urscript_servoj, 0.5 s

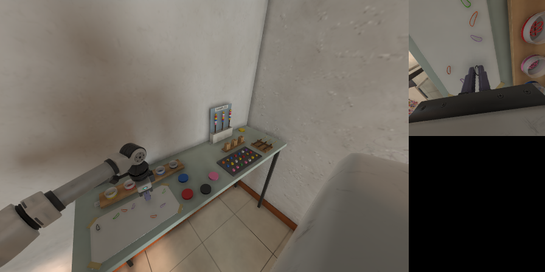R joints -45 96 87 113 83 90 26, 680 -96 40, -1 0 -100, 100 -8 -1, 9. Torso joints 539. Base. Camera 241 -56 553, 67 -54 -51, -62 -78 0
servoj([-0.7812, 1.6797, 1.5222, 1.9802, 1.4461, 1.5741, 0.4483])
rq_move(235)
set_torso([0.539])
set_base([0.000, 0.000, 0.0000])

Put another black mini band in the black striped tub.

servoj([-0.4621, 1.7212, 1.5680, 1.6415, 1.4185, 1.5632, -0.1822])
rq_move(241)
